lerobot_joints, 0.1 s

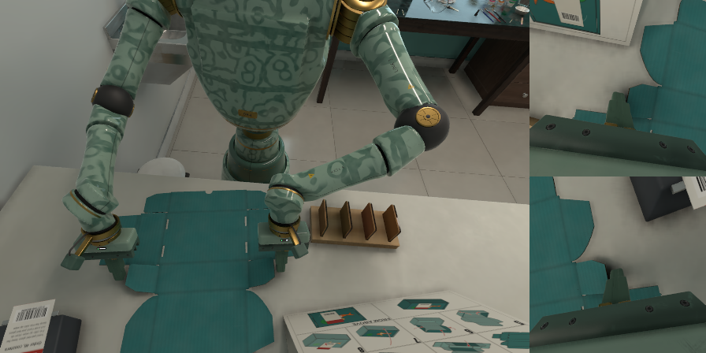R joints 55 17 -42 62 60 -84 35, 655 -181 29, 40 11 -91, 28 -96 1, 0. L joints 83 33 -105 94 71 -78 113, 552 183 30, 41 10 -91, 27 -96 1, 0. Torso joints 345. Base. Camera 759 158 682, -57 -8 -82, -21 98 5
{"right_j1.pos": 55.1, "right_j2.pos": 16.7, "right_j3.pos": -42.4, "right_j4.pos": 62.0, "right_j5.pos": 59.8, "right_j6.pos": -83.7, "right_j7.pos": 34.6, "right_grip.pos": 0, "left_j1.pos": 82.9, "left_j2.pos": 33.1, "left_j3.pos": -105.4, "left_j4.pos": 93.5, "left_j5.pos": 71.4, "left_j6.pos": -77.8, "left_j7.pos": 113.0, "left_grip.pos": 0, "t1.pos": 345.3, "forward.pos": 0.0, "left.pos": 0.0, "turn_left.pos": 0.0}

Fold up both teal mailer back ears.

{"right_j1.pos": 55.1, "right_j2.pos": 16.0, "right_j3.pos": -42.5, "right_j4.pos": 64.4, "right_j5.pos": 60.0, "right_j6.pos": -86.3, "right_j7.pos": 37.6, "right_grip.pos": 0, "left_j1.pos": 83.6, "left_j2.pos": 31.5, "left_j3.pos": -104.6, "left_j4.pos": 93.2, "left_j5.pos": 72.6, "left_j6.pos": -78.9, "left_j7.pos": 113.7, "left_grip.pos": 0, "t1.pos": 345.5, "forward.pos": 0.2, "left.pos": -0.2, "turn_left.pos": 0.0}
